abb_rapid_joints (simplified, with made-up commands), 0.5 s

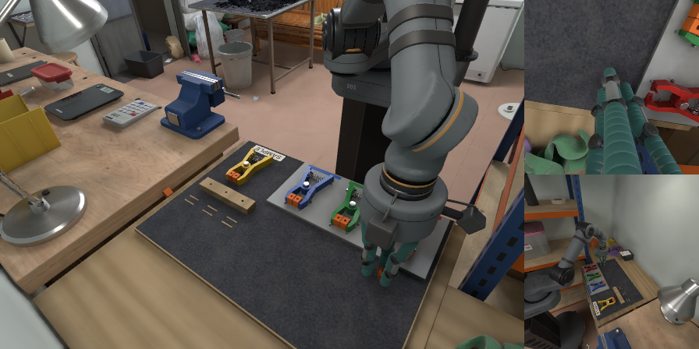R joints 8 -42 45 89 -14 54 53, 561 218 47, 0 0 -100, -54 -84 0, 21. Torso joints 763. Base. Camera 902 260 529, -59 -48 -65, -59 81 -7
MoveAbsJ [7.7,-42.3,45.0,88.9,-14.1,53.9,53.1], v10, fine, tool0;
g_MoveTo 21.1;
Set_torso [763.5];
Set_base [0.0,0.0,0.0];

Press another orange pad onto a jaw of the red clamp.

MoveAbsJ [8.8,-47.8,35.4,102.1,-12.8,50.2,81.3], v150, fine, tool0;
g_MoveTo 8.9;
Set_base [0.0,-0.1,0.0];
